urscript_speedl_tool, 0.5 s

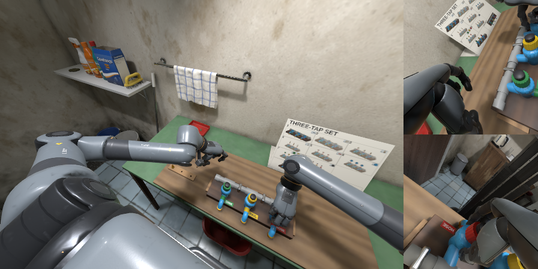R 303 597 167, -1 100 2, -48 1 -88, 39, tips 16 18 124, 26 75 125, 6 73 124, -13 40 66. L 54 521 358, 0 100 1, -90 0 -43, 22, tips 18 -20 108, 26 -73 109, 6 -44 75, -13 -40 66. Base. Camera 703, 0 69 72, 100 0 0

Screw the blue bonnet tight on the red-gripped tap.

speedl(in_tool([0.004, -0.002, -0.002, 0.00, 0.00, 1.39]), a=5) # right
rq_move(197) # right
set_thumb([0.001, 0.025, -0.005]) # right
set_index([-0.002, -0.015, -0.002]) # right
set_middle([0.000, -0.011, -0.003]) # right
set_ring([0.000, 0.001, -0.008]) # right
speedl(in_tool([0.000, 0.000, 0.000, 0.00, 0.00, 0.00]), a=5) # left
rq_move(197) # left
set_thumb([0.000, 0.000, 0.000]) # left
set_index([0.000, 0.000, 0.000]) # left
set_middle([0.000, 0.000, 0.000]) # left
set_ring([0.000, 0.000, 0.000]) # left
set_base([0.000, 0.000, 0.000])
